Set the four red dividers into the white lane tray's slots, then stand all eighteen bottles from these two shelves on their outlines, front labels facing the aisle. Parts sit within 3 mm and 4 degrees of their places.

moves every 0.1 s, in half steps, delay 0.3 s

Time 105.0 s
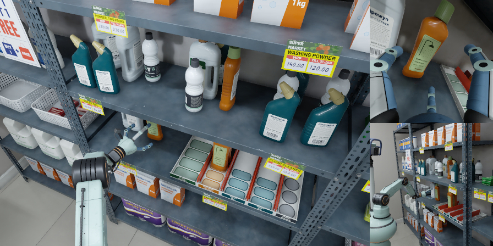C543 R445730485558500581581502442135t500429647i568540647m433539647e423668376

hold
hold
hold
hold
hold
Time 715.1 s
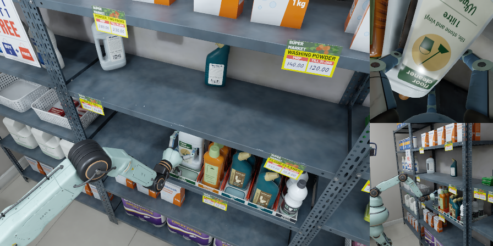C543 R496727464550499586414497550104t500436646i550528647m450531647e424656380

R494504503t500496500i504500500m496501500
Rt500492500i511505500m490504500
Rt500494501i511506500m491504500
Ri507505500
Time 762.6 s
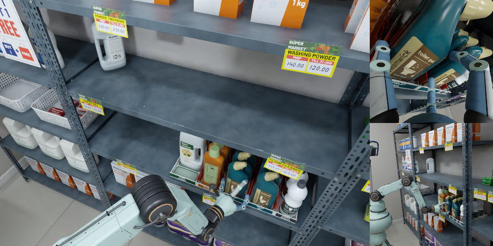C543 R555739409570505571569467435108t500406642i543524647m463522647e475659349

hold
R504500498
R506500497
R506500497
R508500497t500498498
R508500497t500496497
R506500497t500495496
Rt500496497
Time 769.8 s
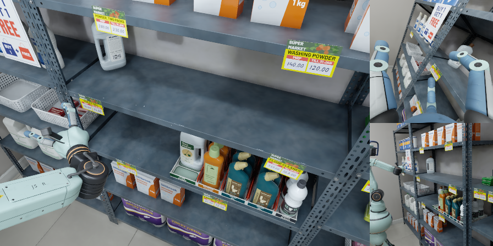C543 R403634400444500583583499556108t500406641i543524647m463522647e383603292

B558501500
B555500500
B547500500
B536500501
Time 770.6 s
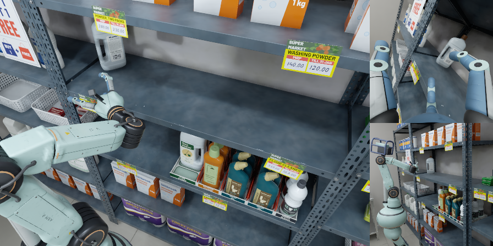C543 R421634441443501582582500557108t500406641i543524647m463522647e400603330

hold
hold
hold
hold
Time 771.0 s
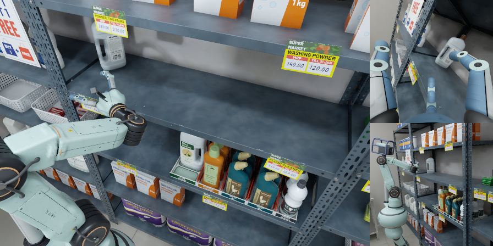C543 R422634442443500582582499557108t500406641i543524647m463522647e401603332

hold
hold
hold
R500500522t500510504i518511500m477513500
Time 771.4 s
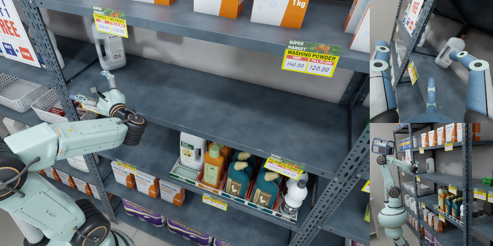C543 R422634442443500582582500557108t500406641i543524647m463522647e401603332

R501500544t500523506
R503502567498500500500t500521504i515509499
R505502585t500514502
R504500595t500505500
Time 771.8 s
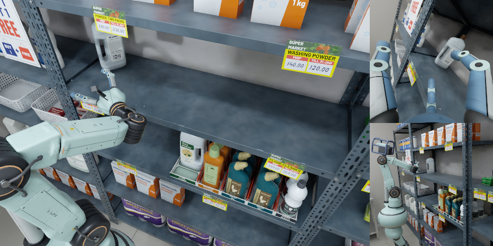C543 R422634445443500582582500557118t500411644i551529648m453527648e403603333

R503500597
R503500597
R503500597
R503500597
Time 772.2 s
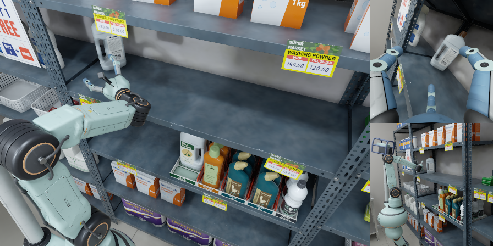C543 R423634464443501582582500557123t500430647i560535647m440534647e415600343

R503500597
R503502599
R503502599
R504500591
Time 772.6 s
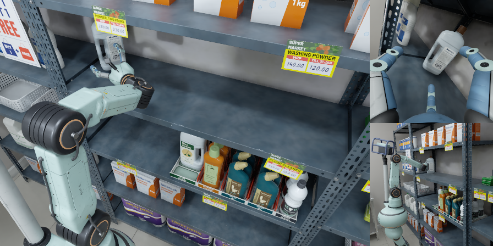C543 R423634486443501582582500557123t500430647i560535647m440535647e424601359

R503498583
R503498567
R501500544
R502500520
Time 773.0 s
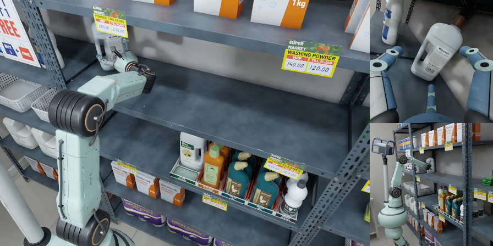C543 R424634504443501582582500557123t500430647i560535647m440535647e430605376

hold
hold
hold
hold
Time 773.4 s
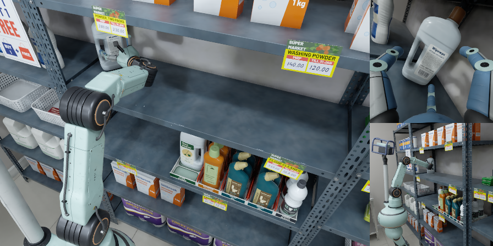C543 R425634515443501582582500557123t500430647i560535647m440535647e432609385

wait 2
R500498520
R501498542500500498500
R500500556
R497498560
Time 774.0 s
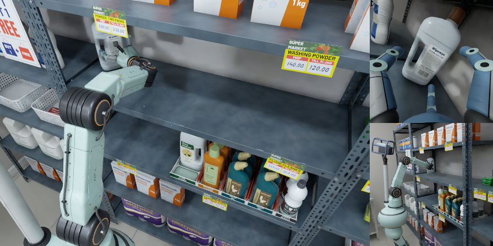C543 R425634515444501583583500556123t500430647i560535647m440535647e432609385

R492498553
R485498545
R480498536502502500500
R481500530
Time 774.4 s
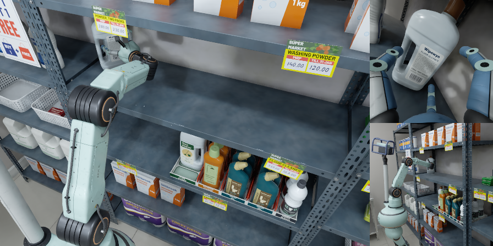C543 R425633526443501582582499557123t500430647i560535647m440535647e434614394

R481500526
R485500523
R491500513
hold
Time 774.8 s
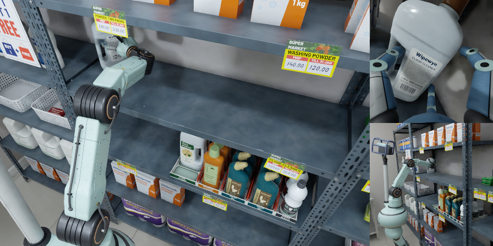C543 R421633534444501583583498556123t500430647i560535647m440535647e434618400

hold
hold
R500500500t500498499
Rt500500499i491495500m508495500
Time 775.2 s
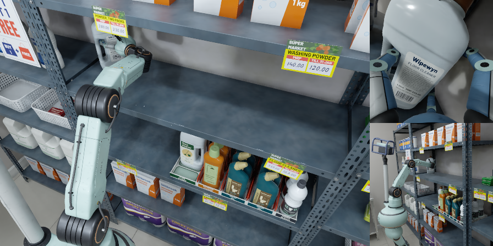C543 R419633538444501583583498556123t500431647i560535647m440535647e433619403

Rt500512500i488493500m511494500
Rt500516501i489493500m511494500
Ri493496500m510494499
Ri490493500m512491499
Ri486490500m512490500
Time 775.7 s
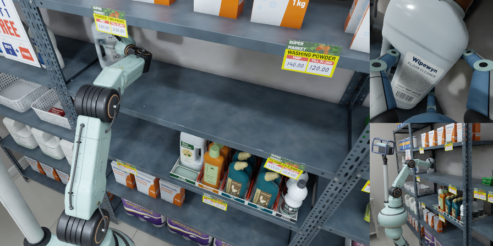C543 R419633538444501583583498556112t500433646i554531647m446532647e433619403

Ri484487499m508491500
Ri484485498m506492500
Ri487484498m503493500
Ri489483498m503494500
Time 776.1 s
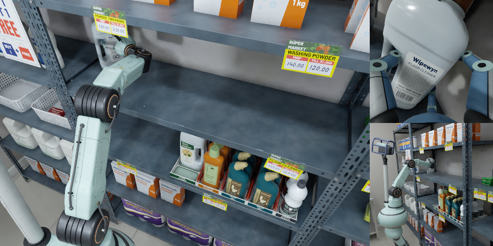C543 R419633537444501583583498556102t500435647i547530647m452530646e433619403

hold
hold
Rt500522499i504499500
Rt500523499i505499500
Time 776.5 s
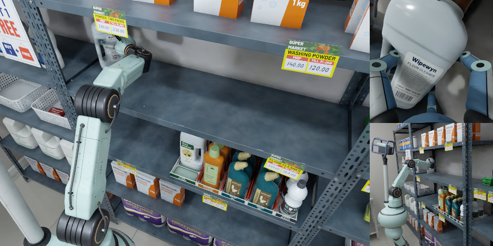C543 R419633538444501583583498556101t500434646i545528646m452529646e433619403

Ri506498500m503494500
Rt500518500i505493500m503490500
Ri504488500m503488500
Ri503484500
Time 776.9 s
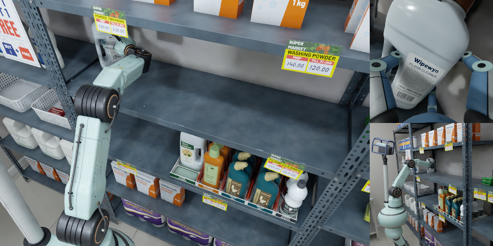C543 R418633537444501583583499556101t500438646i547531646m453532646e433619403

hold
Ri499496500
Ri497494499
Ri496491499
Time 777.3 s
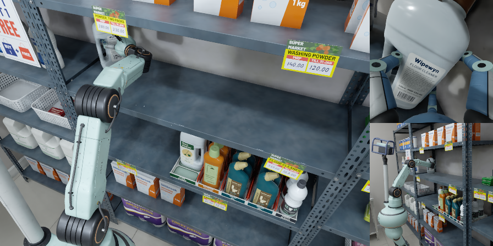C543 R419633538444501583583499556101t500438646i548530647m453532646e433619403

Ri496486499
Ri496482499
Rt500514501i493481499m504492501
Rt500521500i490476498m507486500
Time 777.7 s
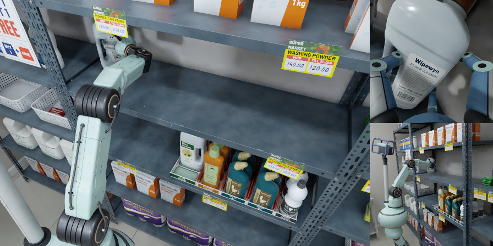C543 R419633538444501583583499556101t500438646i547532646m453532646e433619403

Rt500522500i488475497m510480499
Ri488475497m512475498
Ri488475497
Rm512475497
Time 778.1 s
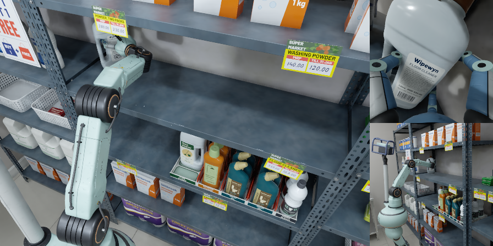C543 R419633538444501583583499556100t500437646i547529646m454532647e433619403

Ri488476497m512475497
hold
hold
hold
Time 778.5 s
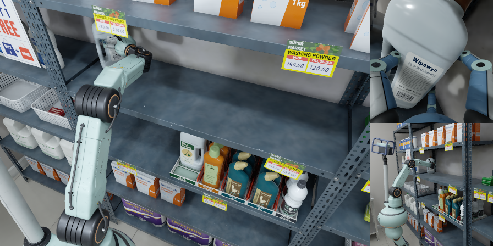C543 R419633538444501583583499556099t500435646i547527647m454528647e433619403

R498496498
R498494498
R498486498
R498480498
